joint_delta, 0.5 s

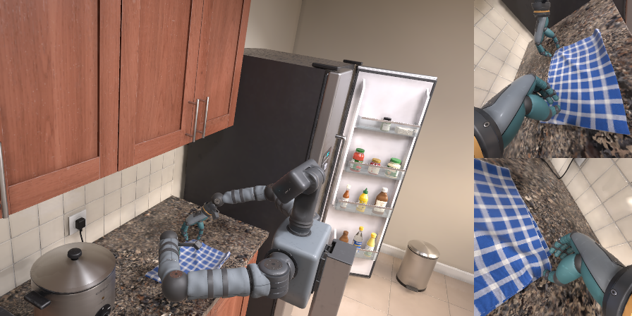R joints 90 46 -111 70 109 -35 -20, 569 -227 938, -2 -2 -100, 82 56 -3, 40, tips 15 19 124, 21 74 125, 4 74 126, -13 75 122, -28 77 109. L joints 83 39 -90 93 91 -46 -12, 491 40 989, 2 -4 -100, -47 88 -4, 8, tips 15 -35 125, 21 -59 125, 4 -58 125, -13 -59 122, -28 -61 109. Torso joints 793. Camera -118 1004 1886, 37 -86 -35, -89 -43 14

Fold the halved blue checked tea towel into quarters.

R490487479480536522465501t500500500i500500500m500500500r500500500l500500500 L501500500500501499500501t500500500i500500500m500500500r500500500l500500500
